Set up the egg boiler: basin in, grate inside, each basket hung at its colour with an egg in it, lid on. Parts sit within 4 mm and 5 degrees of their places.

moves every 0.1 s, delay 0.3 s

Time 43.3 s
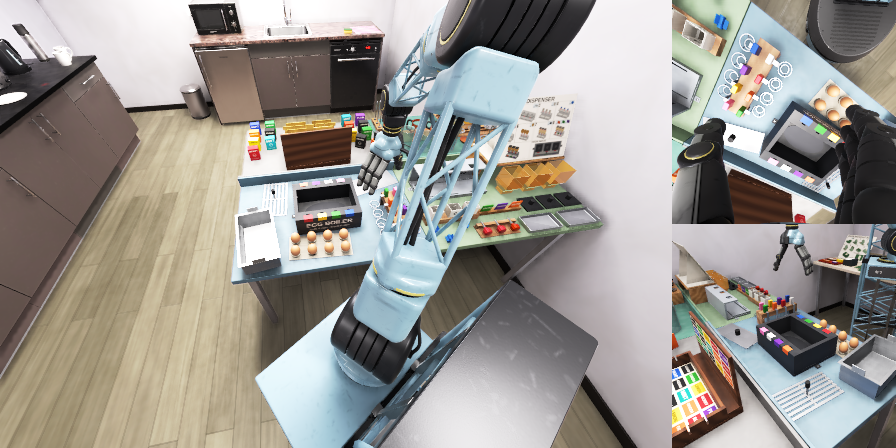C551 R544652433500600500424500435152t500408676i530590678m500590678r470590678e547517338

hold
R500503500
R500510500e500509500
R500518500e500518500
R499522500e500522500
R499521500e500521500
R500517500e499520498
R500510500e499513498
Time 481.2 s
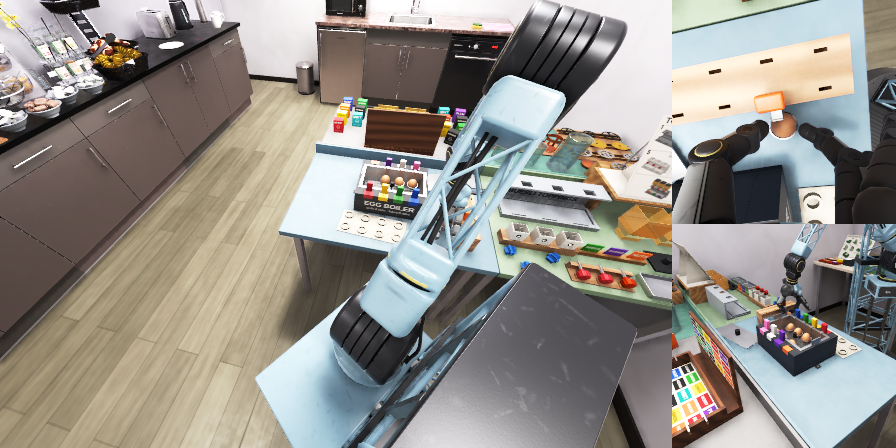C551 R614689411520598493454503411039t500468676i530624657m500530678r470619662e572533348

R500502500
hold
hold
hold
Rt500504500m500497500
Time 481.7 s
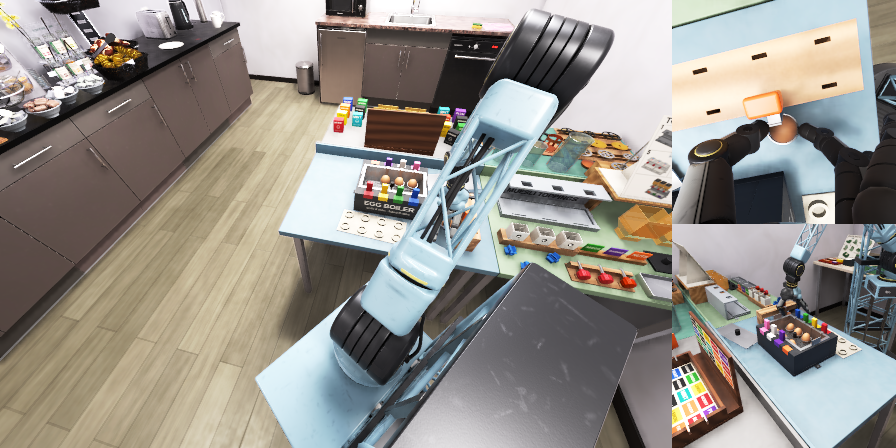C551 R614692411520598492452503412039t500468676i530624657m500530678r470619662e572534350

Rt500506500m500495500
hold
Rt500502500m500495500
Rt500502499m500497499r500505495
Rt500505498i500495504m500492498r500503497
Rt500509497i500493506m500489496r500498501
Ri500493506r500495504
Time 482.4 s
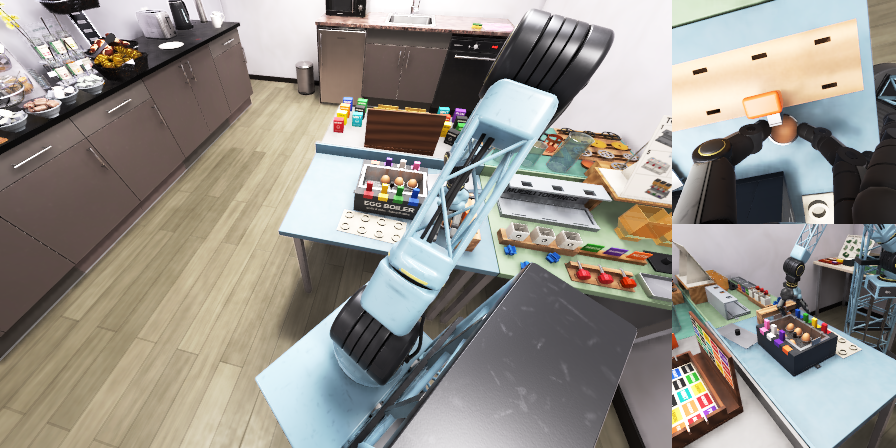C551 R614692411520598493452503412033t500471676i530624657m500527678r470619662e572534350

Ri500492506m500488497r500495504
R500499501498500499500i500492506m500489497r500496503
R499498502495500497500i500492506
R498499503492500495500t500508498i500492505r500498502
R497500504489500493500i500492505
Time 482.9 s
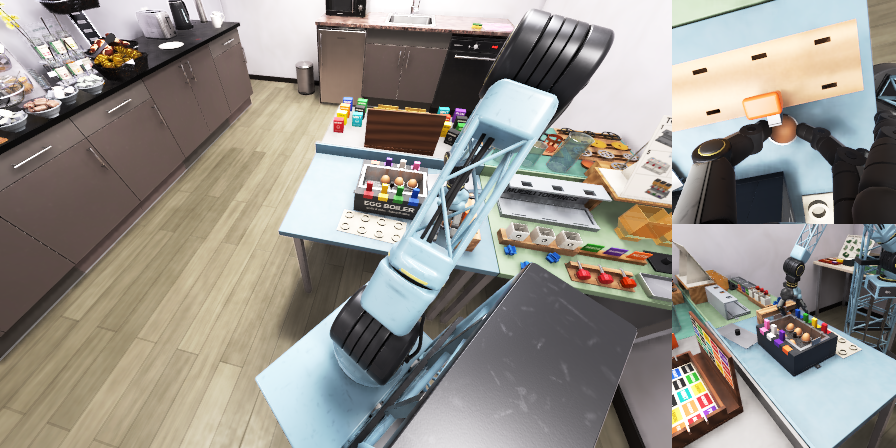C551 R614692412520598491452502412030t500472676i530614665m500525678r470611668e572534351

R497500504488501492500i500492505
R497500504491501494500i500492505m500489497r500497502
R499501501495500497500r500496503
R500502499499497499500
R499502499500493499500i500499500r500499500
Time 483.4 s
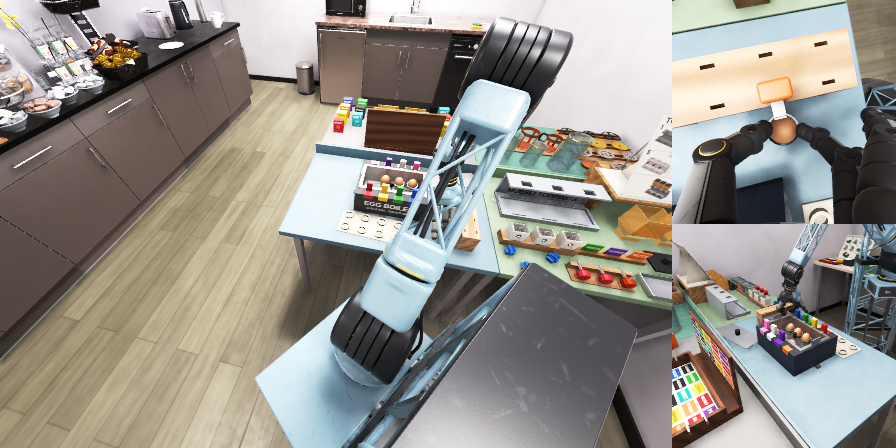C551 R613692413530592476452493413029t500473676i530604672m500525678r470608670e566539361

R499501499500492500500r500502498
R499502500
R500502500500504500500i500498501r500497501
R500502501500514500500i500497501r500494503
R500502501500516500500r500493504
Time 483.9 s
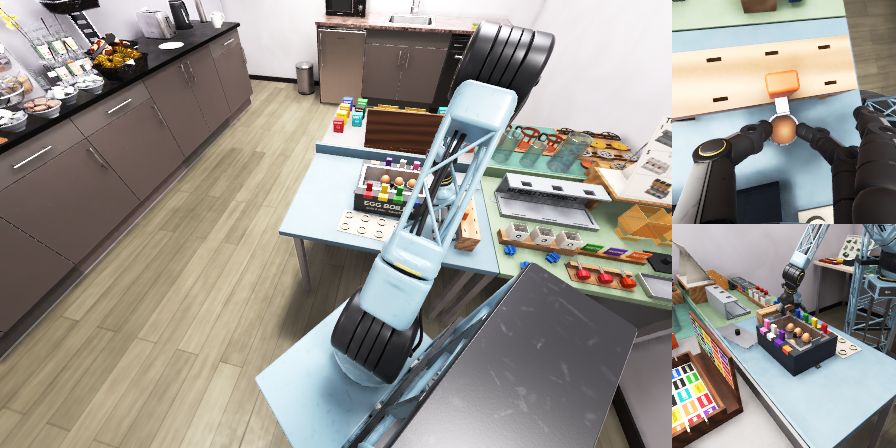C551 R613692413533591477459492409029t500473676i530599675m500525678r470605671e565539361

Ri500497501r500494503
R499501500500500500500
R499501499500493500500
R499501499500492500500r500497501
hold
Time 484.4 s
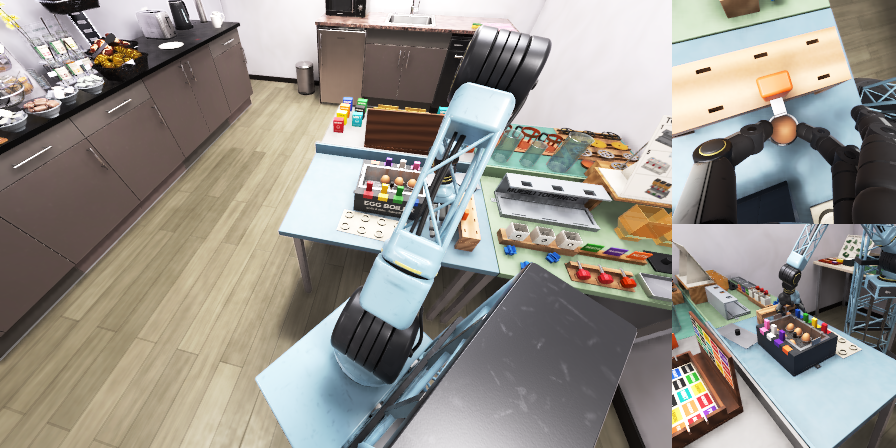C551 R613692413530591471445492417029t500473675i530595676m500525678r470598675e565541363

hold
hold
hold
hold
Rt500504499m500494498
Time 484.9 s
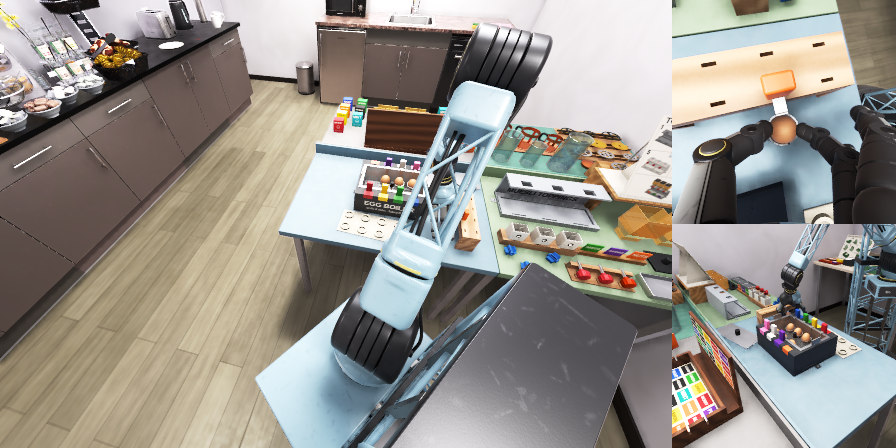C551 R613692413532591474451492413030t500473676i530595676m500526678r470595676e565540363

Rt500499500m500499500
Rm500501500
Rt500499500
Rt500499500m500501500
Rt500499500m500501500
R500500500t500495500m500504500
Rt500495500m500505500
Ri500502499m500504500r500502499
Ri500515492m500501500r500515492
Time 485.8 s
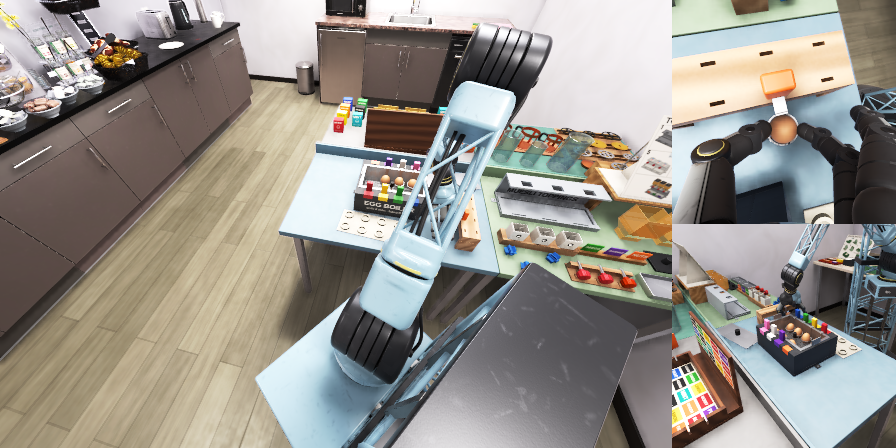C551 R613692413532591474451492413036t500469676i530595676m500529678r470595676e565540363

R500495500i500520489r500520489
R500487500i500520488r500520488
R500476500501503502500i500515489r500516489
R501466500502508504500i500510492r500510491
R502456499505516507500i500507494r500507494
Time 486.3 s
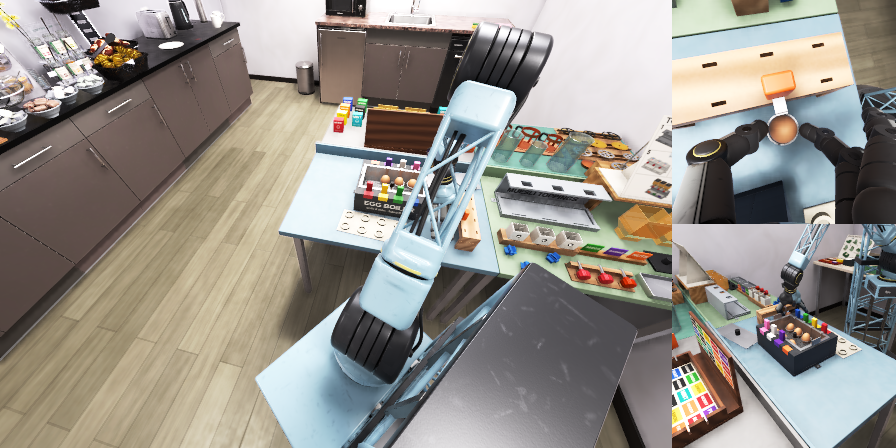C551 R613690413532591474451492413042t500466676i530613666m500531678r470613666e564539361

R503446498507523510500i500504496
R506447495510528512500
R509461493512531512500i500503498
R512477490513532511500
R514489489515532510500
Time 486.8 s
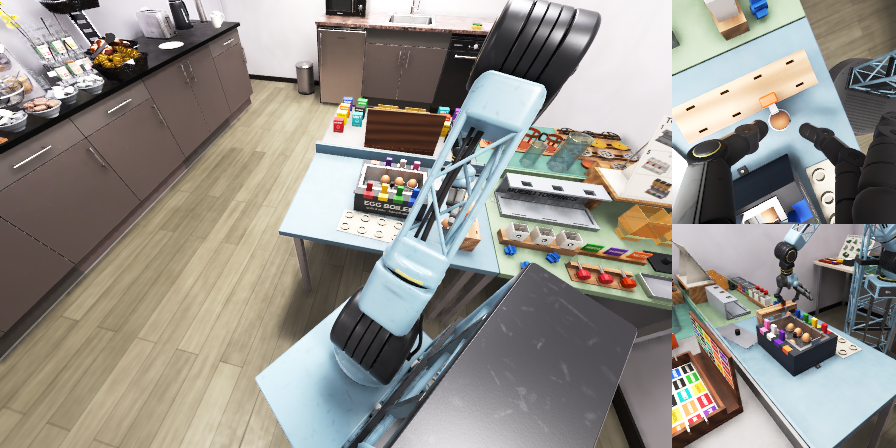C551 R614666412511597477427492432042t500466676i530621660m500531678r470624657e566529346

R515496487516533508500i500502498
R515500485517533506500
R513503486517531503500
R511507488516529501500
R508511491513524500500
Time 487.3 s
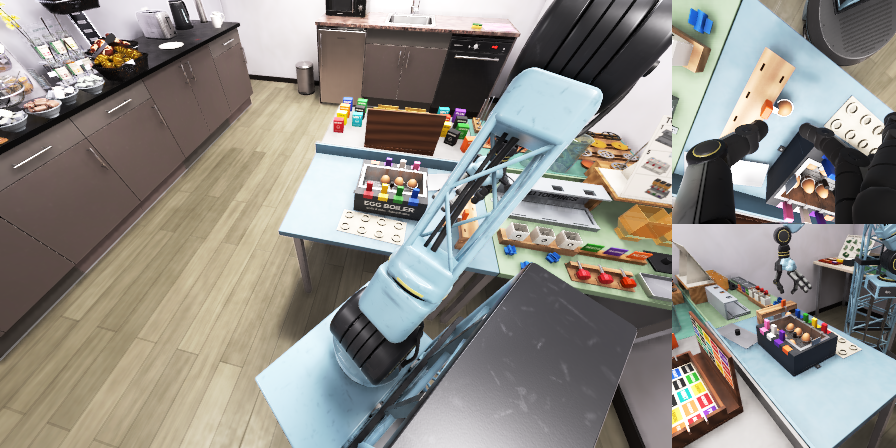C551 R621660406489599509401491489042t500466676i530625656m500531678r470624657e571523329

R505515494509517500500
R502513496506509499500
hold
R499501499501501500500
R500500501
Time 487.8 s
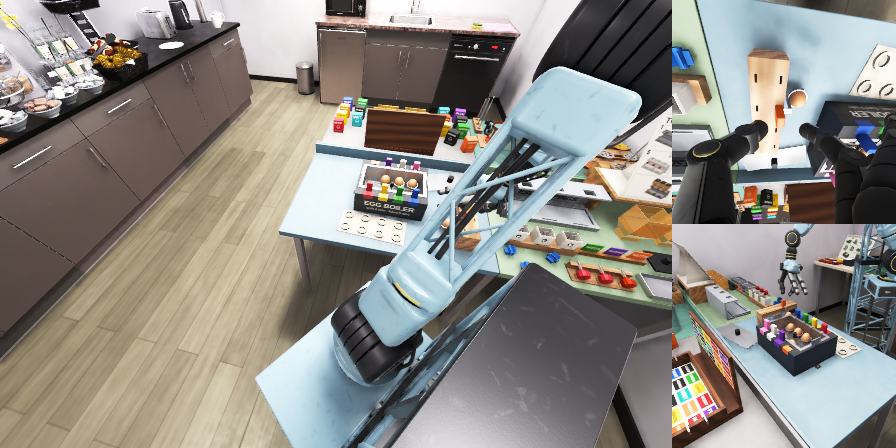C551 R624666403496596529402490519042t500466676i530625656m500531678r470624657e572520321

hold
R500500500
hold
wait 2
R499495501498496500500t500501500i500499501m500498500
R497491503495491499500t500504499i500497503m500494498r500498502
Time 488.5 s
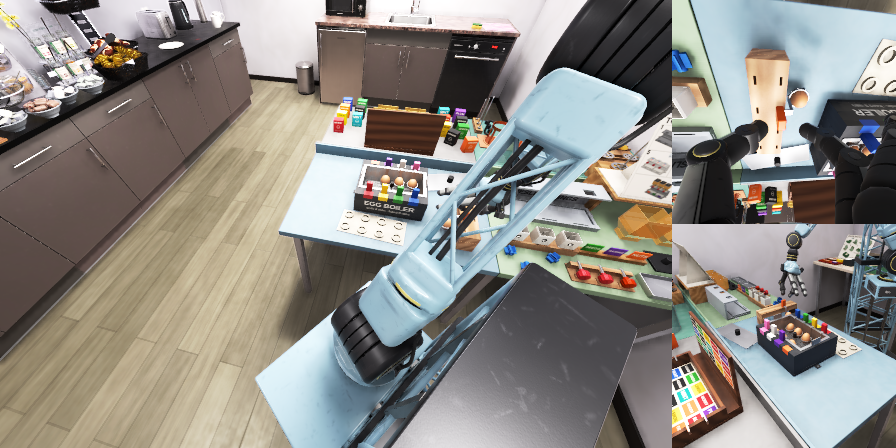C551 R624666403496595529402490520042t500466676i530625656m500531678r470624657e572520321

R495492505492484498500t500501500i500500501m500499500r500500499
R493496507489477498500t500504499i500498502m500495499r500498501
R492498508487473496500t500500501i500501499m500502501r500501499
R491500508487471494500m500502501r500505496
R489500508487469492500r500505496
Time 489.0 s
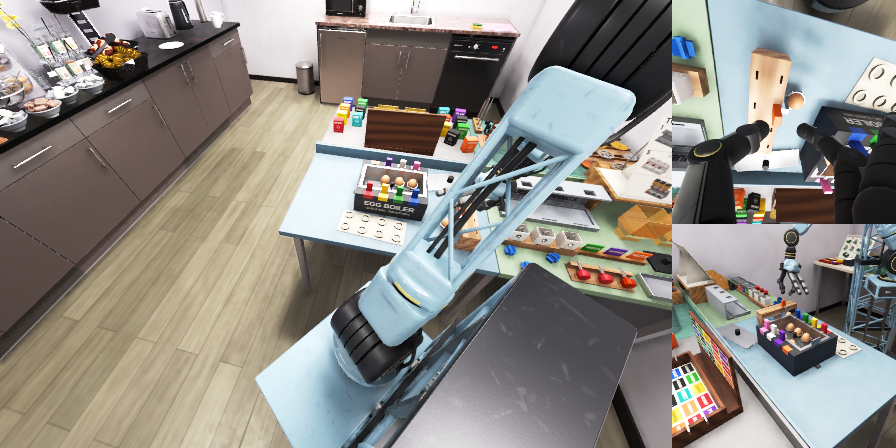C551 R622663405492599515400493493035t500469675i530623658m500527677r470620661e571521325

R489500508488469491500t500499500r500503497
R488500509489469490500
R489503508491469488500r500501499
R489515507492470487500r500504497
R489530506494472488500
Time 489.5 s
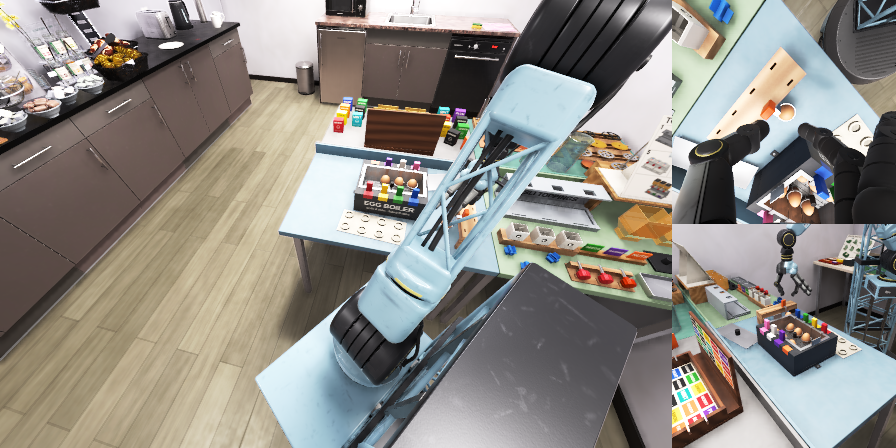C551 R617663409504600494417500444038t500468676i530623659m500530678r470622659e567523335

R492543505496481492500r500502498
R496547502498490496500
R498539500
R499526499
R499512500501500499500
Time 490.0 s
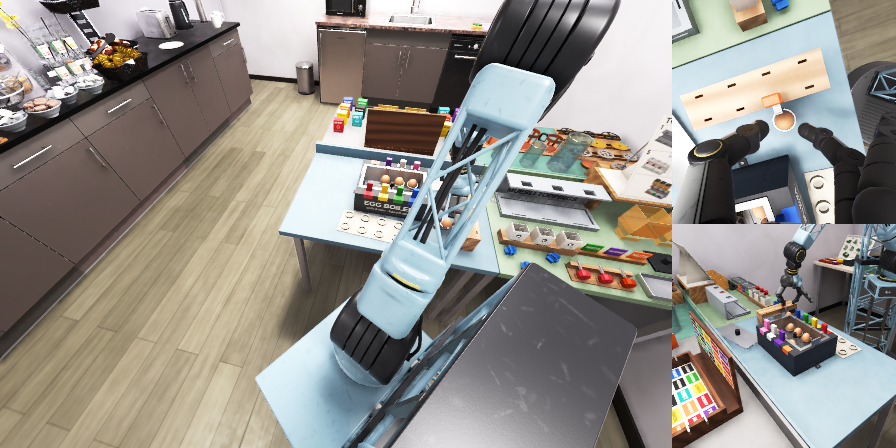C551 R613680412524597490447505415039t500468676i530623659m500530678r470625656e563528347

hold
R500500500
hold
hold
hold
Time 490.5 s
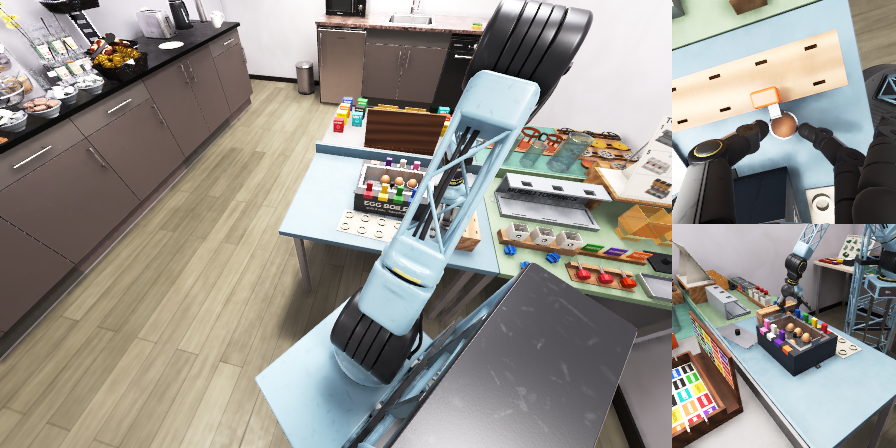C551 R613687412525596491448506415039t500468676i530623659m500530678r470625657e564531351

R501504499501502503500
R502509499502503505500
R502513499
R500514500501500501500
R499509500
hold
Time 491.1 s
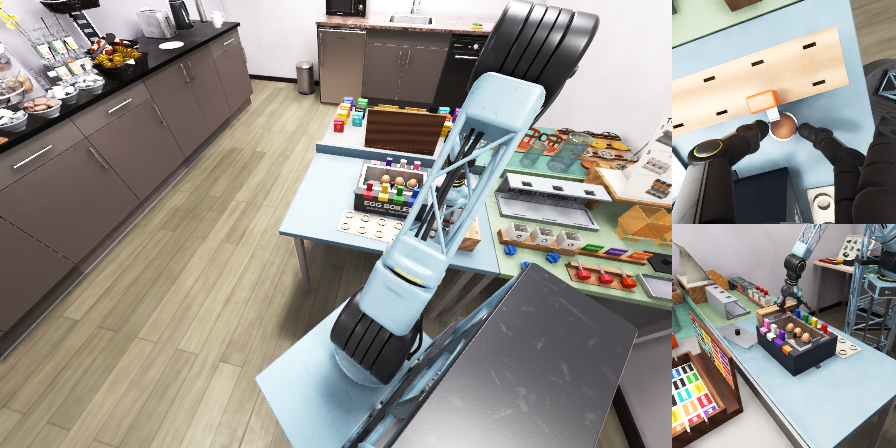C551 R613689411521597492446505416039t500468676i530623659m500530678r470625657e568533351

hold
hold
hold
Rt500502500m500498500
Rt500505500m500495500
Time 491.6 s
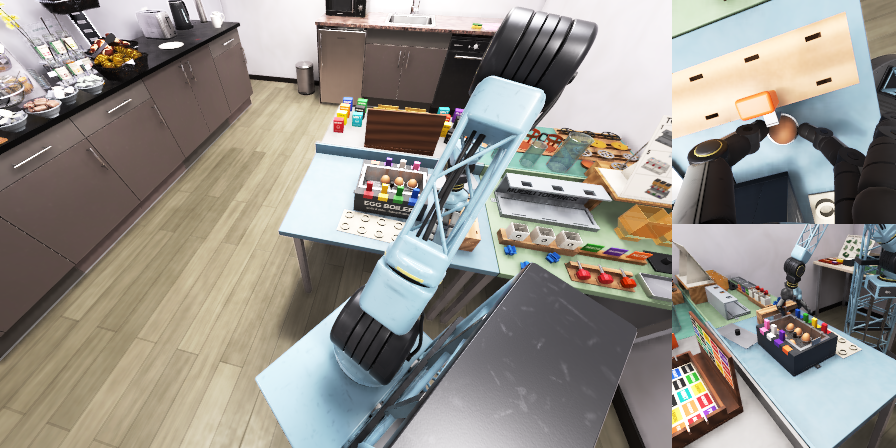C551 R613692411521598493446505416039t500468676i530623659m500530678r470625657e569534352

hold
Rt500505500m500495500
Rt500501500m500497499
Rt500504498i500499500m500492497r500496503
Rt500506498i500495504m500488496r500493506
Rt500507497i500492507m500488496r500493506
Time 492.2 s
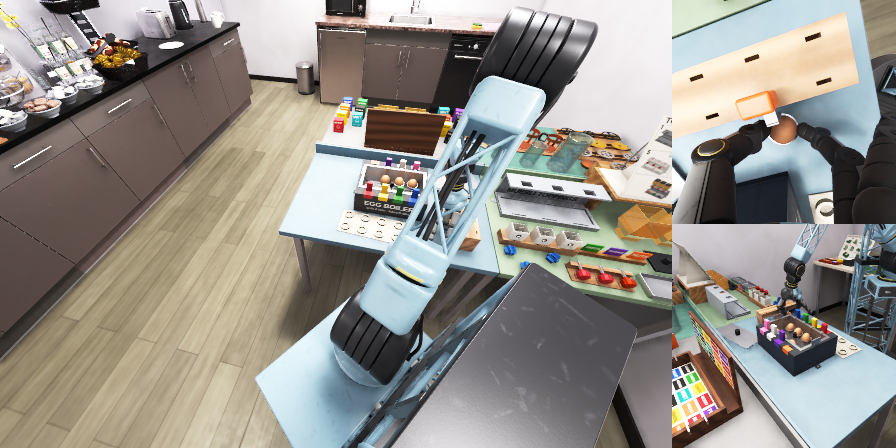C551 R613692411521598493446505416033t500471676i530623659m500527679r470625657e569534352

Rt500508498i500493505r500492506
R500499501499500500500i500495504m500489497r500492506
R500498501497500500500i500495503r500492506
R499499503493500499500i500493504m500489497r500492505
R499500504490500498500t500507498i500495503m500489497r500492505
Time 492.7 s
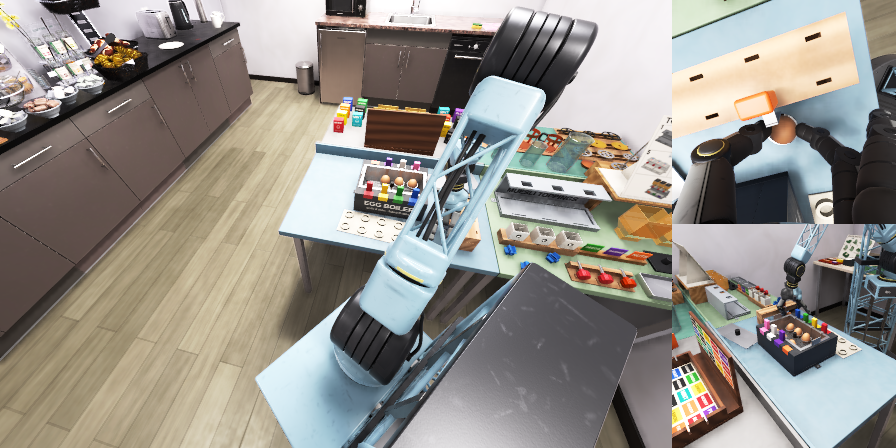C551 R614692412521597491446504416029t500472675i530612668m500524678r470614666e569534352

R499500505488500498500i500494504r500492505
R499501504489501498500i500493504r500492505
R499502502493500499500i500495503r500492504
R499502500497499499500
R500503499499495500500
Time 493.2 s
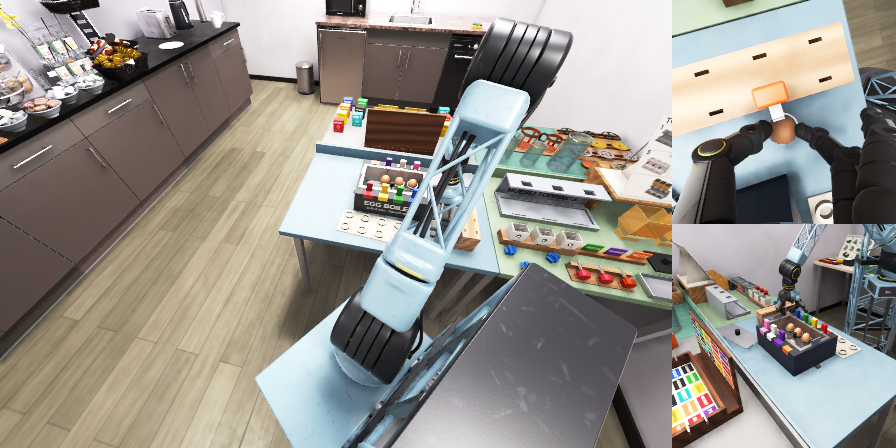C551 R613692413523594474445491417028t500473675i530602674m500524678r470602673e567539360

R499503500500492500500i500499500r500496501
R499502500500494500500
R499502500500499500500
R500503501500509500500i500497501
R500502501500516500500
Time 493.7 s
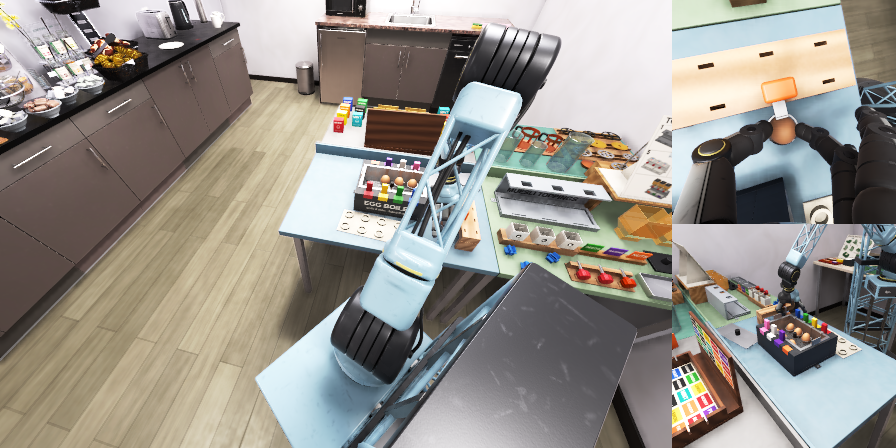C551 R613692413526593475452490413028t500473675i530600674m500524678r470595676e567540361

R500502501500513500500i500496502
R500502500501504500500
R500502500501496500500
R500502500500492500500
R500502500500493500500
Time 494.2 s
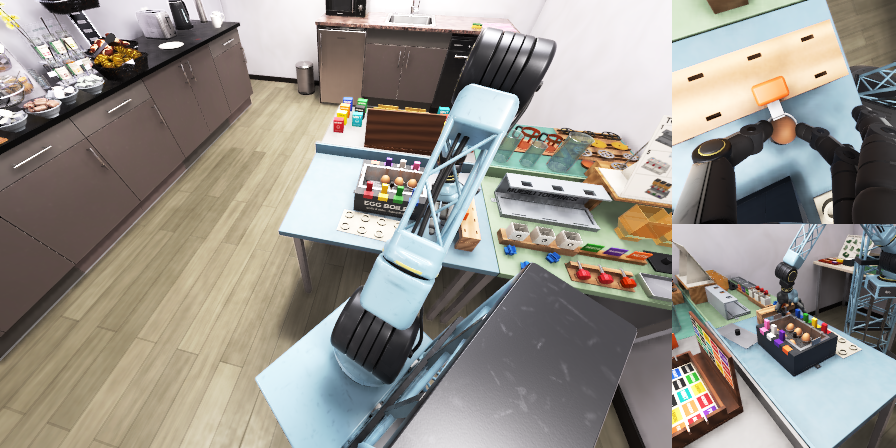C551 R613692413522593472440490421028t500473675i530596676m500524678r470594676e567541363

R499501500
hold
hold
hold
R500500500
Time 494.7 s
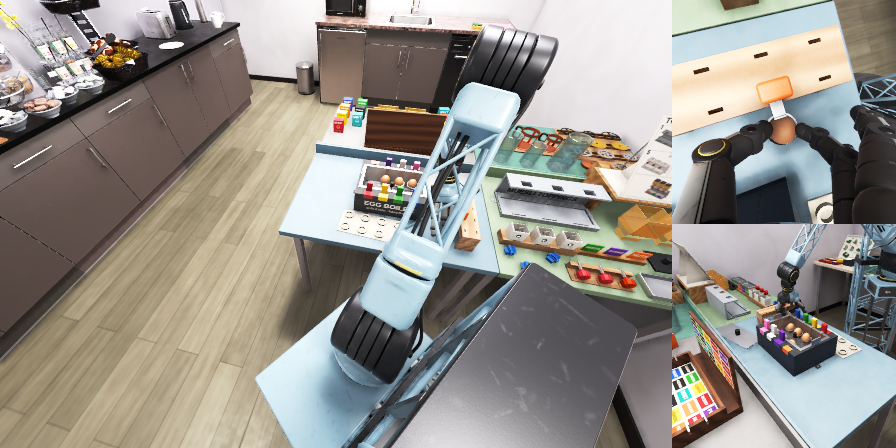C551 R613692413524593473445490417028t500473675i530595676m500524678r470594676e567540362

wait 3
Rt500504499m500493498
Rt500501500m500499500
Rt500499500m500501500
hold
Rt500498500m500501500
hold
Rt500495500i500504498m500505500r500504498
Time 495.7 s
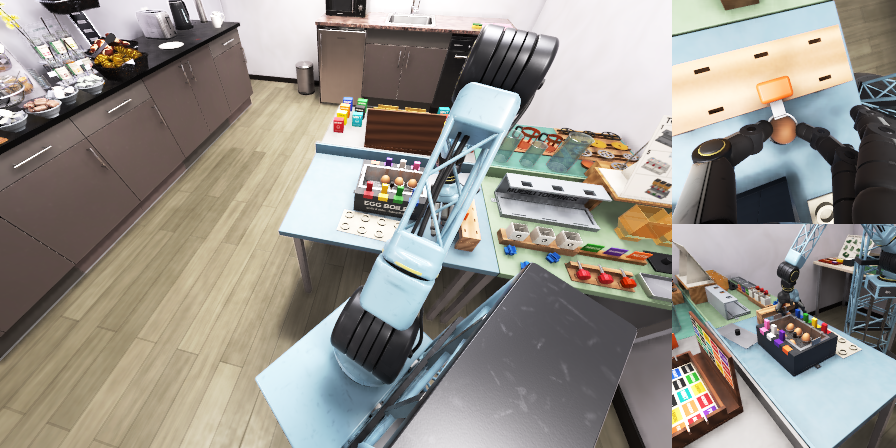C551 R613692413524593473446490417031t500472675i530595676m500526678r470594676e567540362

Rm500505500
Rt500497500
Ri500514492r500515493
R500497500t500499500i500516490r500519490
R500490500i500516490r500516490
R500481500500502501500i500515489r500512491
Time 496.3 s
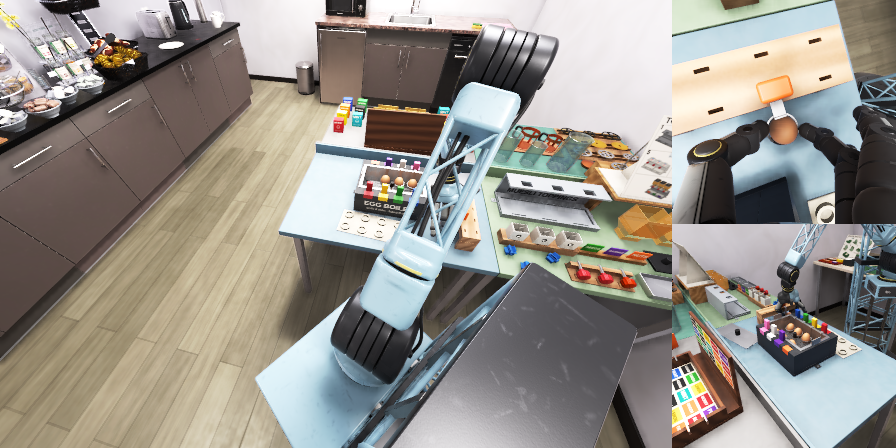C551 R613692413524593473446490417040t500468675i530599675m500531678r470598674e567540362

R500470500502506503500i500511491r500509492
R502459500504512505500r500508493
R503447498506519508500i500504496r500505496
R504444497508525509500
R507452494511529510500r500501499
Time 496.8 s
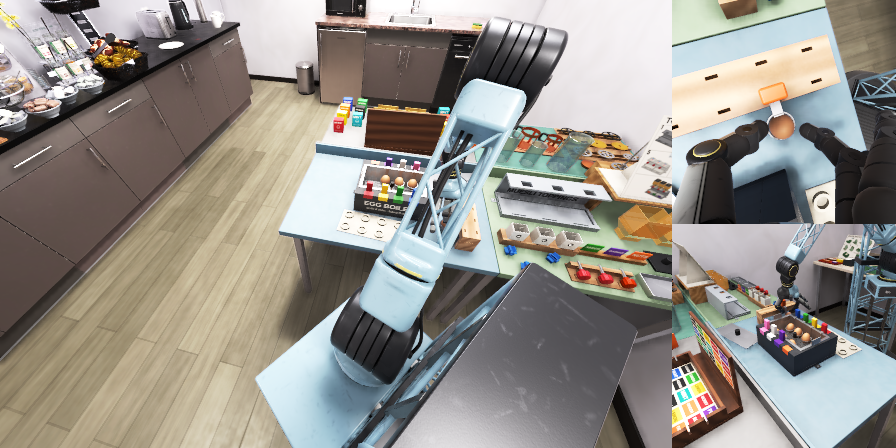C551 R613679413518595474438490422041t500467675i530622659m500532678r470622659e566534354

R510466491513531510500
R514481488514531509500
R516492486515531507500
R516499485516532505500r500503497
R514505485516531503500r500503497
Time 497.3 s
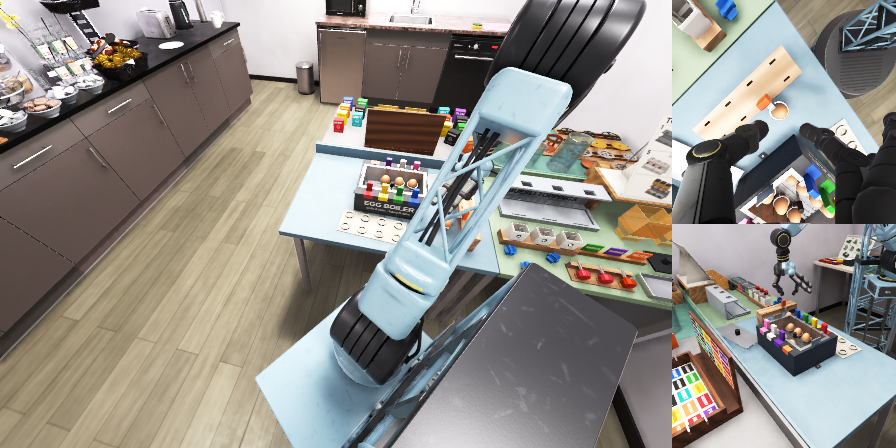C551 R617658410493599492409490461042t500467675i530624657m500532678r470621660e569524336

R511512487515529501500
R508517491513524500500r500503497
R505520494509517499500r500503497
R502518496506511499500r500503497
R500510498r500507494
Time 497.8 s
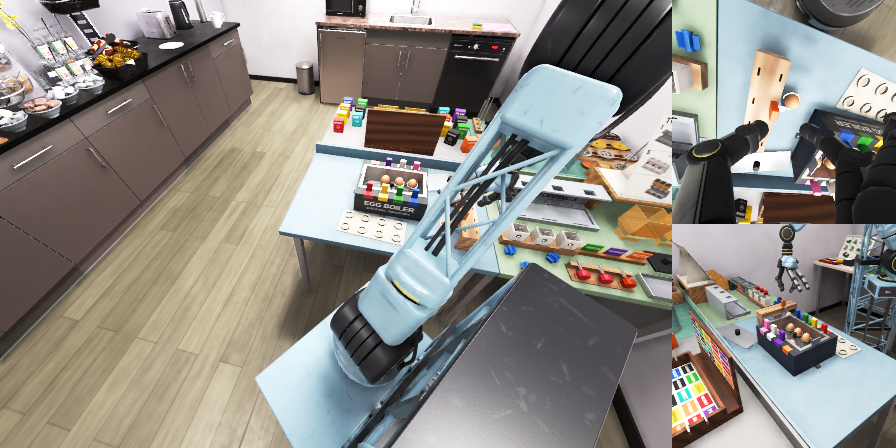C551 R624662404492597523401490511042t500467675i530624657m500532678r470619662e570520323

hold
Rr500507494
hold
hold
R498496502497495499500m500499500
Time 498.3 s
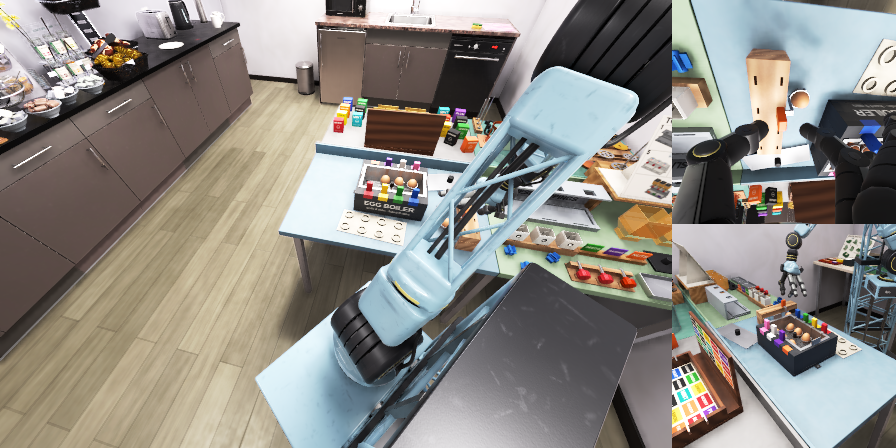C551 R624666404496596529403490520042t500467675i530624657m500532678r470623659e571520322

R496492504494489499500t500502500i500499502m500495499r500499501
R493492507491481498500t500500501i500501500m500498500r500500499
R490495508488474497500t500501500i500500501m500497499r500499500
R486498511485470495500m500501500r500501499
R484500512485468492500r500505496
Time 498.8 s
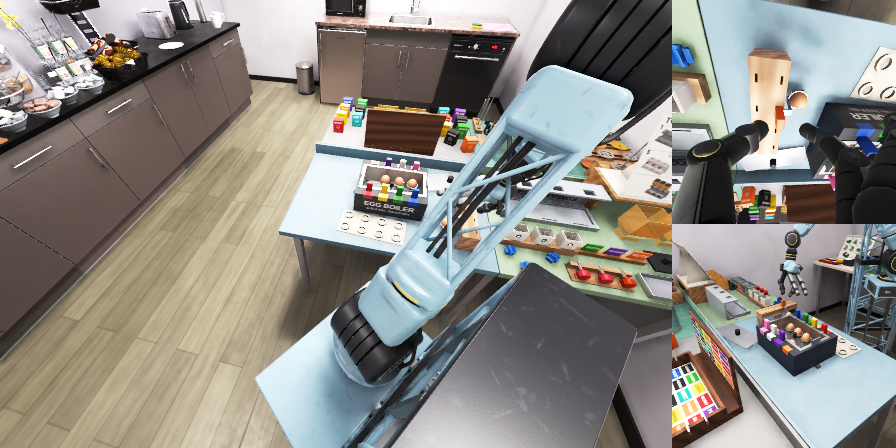C551 R623664404494597523401492509039t500467675i530625657m500530678r470624657e570520325

R484501512486466490500r500505496
R484504511487466489500i500501499
R485514510488466487500
R487526508490466486500
R491538505493468485500
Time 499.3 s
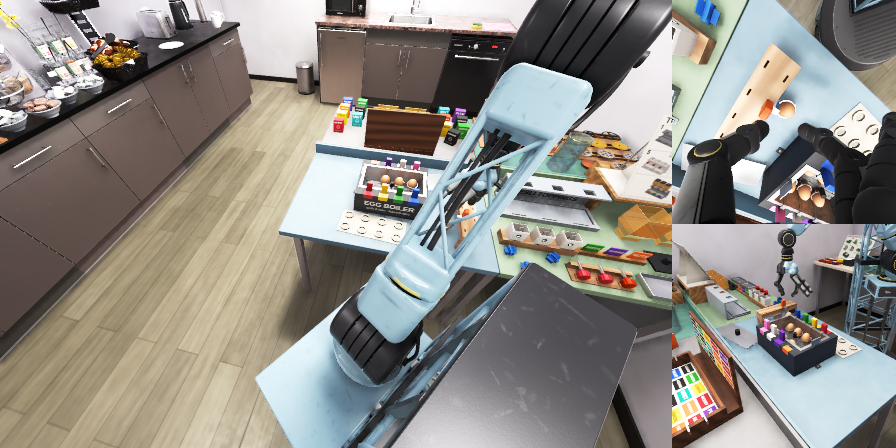C551 R616664409502600496412500453038t500468676i530624657m500529678r470625657e565523337

R494545502495471486500
R495540501497478490500
R497529500499485493500
R499515499500492496500
hold
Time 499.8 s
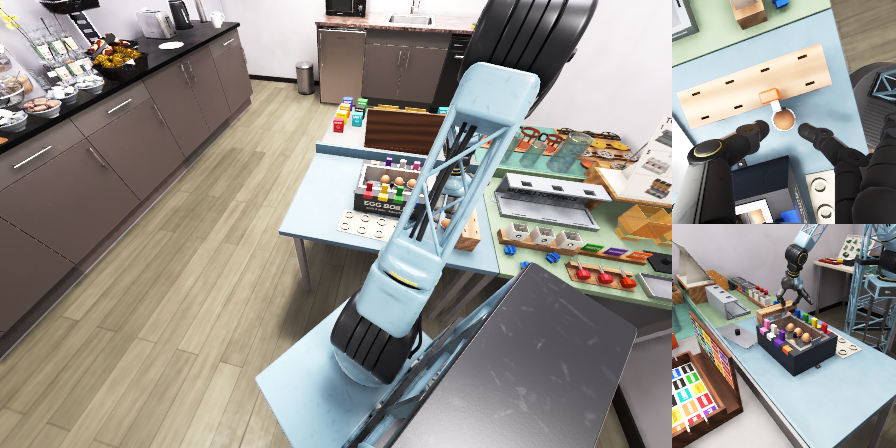C551 R612683412532594491456507410038t500468675i530625657m500530678r470623658e558528351

hold
hold
hold
R500506500499497500500
R500511501499495499500
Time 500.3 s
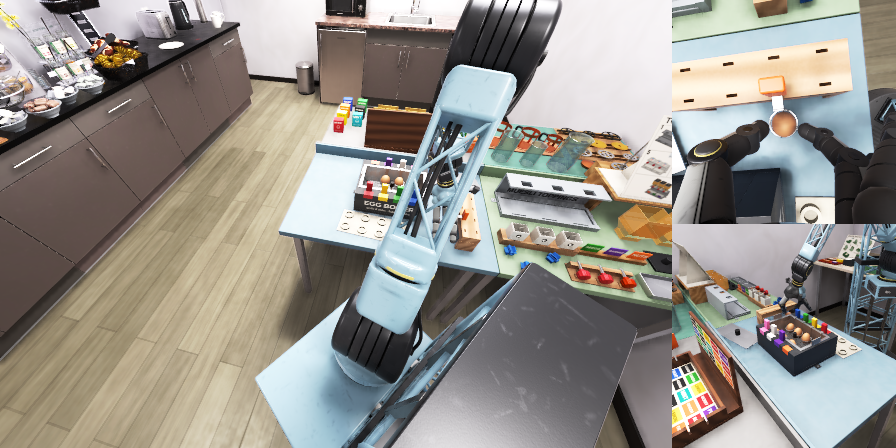C551 R611686412535593494463508408038t500468675i530625657m500530678r470623658e556529354

R500515501
R499514500500499500500
R499508499
R500503500
hold
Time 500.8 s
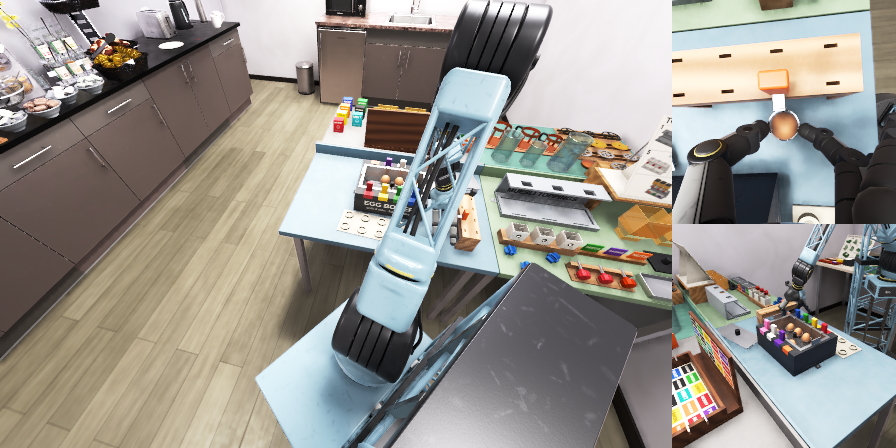C551 R612692412536593494467507406038t500468675i530625657m500530678r470623658e557532358

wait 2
Rt500503500m500497500
Rt500504500m500496500
hold
Rt500504500m500496500
Rt500501500i500499501m500498500r500501499
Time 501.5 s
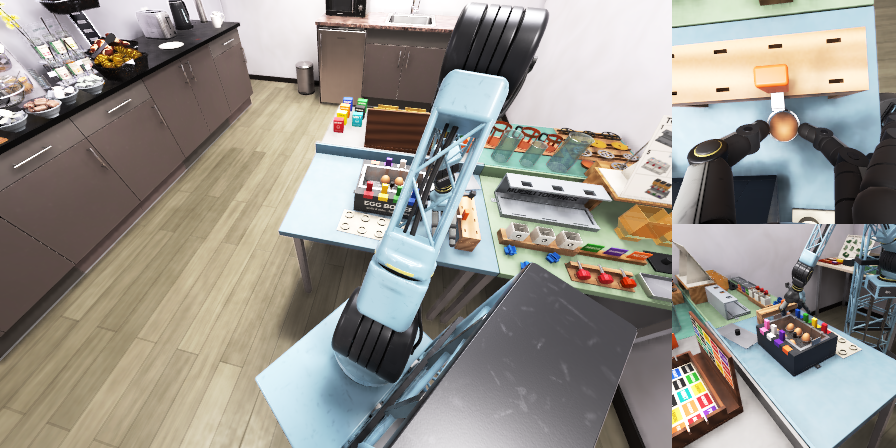C551 R611693412536593494467507406034t500470675i530625657m500528678r470623658e557533358

Rt500503499i500495504m500493498r500499501
Rt500506498i500493506m500488496r500494505
Ri500493506r500491507
Rt500507498i500492506m500489497r500491507
Ri500492506r500492506
